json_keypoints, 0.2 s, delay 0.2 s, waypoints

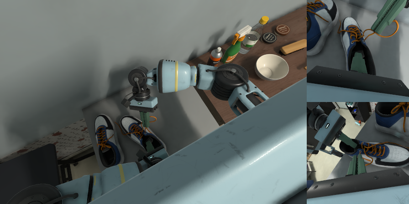R 464 -27 131, -61 41 -68, 74 61 -29, 3. L 392 15 87, 68 -12 -73, -15 -99 2, 0. Base. Camera 307 -37 744, 33 -11 -94, -59 -80 -11
{"right": {"points": [536.4, -76.5, 212.1, 455.0, -34.1, 134.0, 472.0, -20.1, 127.2]}, "left": {"points": [311.0, 29.4, 174.4, 390.7, 5.5, 87.4, 393.6, 25.3, 86.9]}, "base": [0.0, 0.0, 0.000]}

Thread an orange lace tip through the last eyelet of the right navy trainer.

{"right": {"points": [533.9, -75.6, 207.3, 451.3, -34.1, 129.6, 470.5, -18.3, 122.0]}, "left": {"points": [311.7, 29.4, 174.6, 391.3, 5.3, 87.5, 394.3, 25.5, 87.1]}, "base": [-0.3, -0.5, 0.000]}
